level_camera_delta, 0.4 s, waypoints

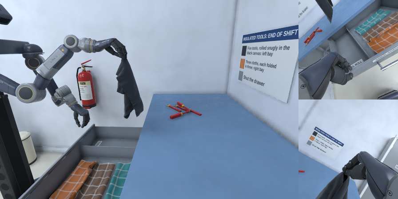R -126 25 803, 70 71 6, 71 -70 -8, 0, tips 14 43 125, 27 48 125, 4 53 127, -13 47 122, -27 49 109. L -450 441 912, -11 99 -5, -99 -10 10, 6, tips 15 -34 124, 21 -56 126, 4 -56 125, -12 -56 122, -27 -58 110. Base. Camera 1282, -1 30 95, 100 4 0

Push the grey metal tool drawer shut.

R500500500t504528488i493488494m501490495r500501500l500500500 L462529497501500504494t500494500i500505500m500504500r500504500l500505499 B500500500
